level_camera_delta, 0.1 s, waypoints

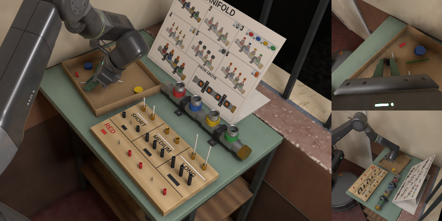R -193 834 910, -64 77 9, 13 0 99, 18. Base. Camera 855, 5 72 70, 100 -7 0

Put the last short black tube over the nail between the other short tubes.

R499502500499501499482 B500501499
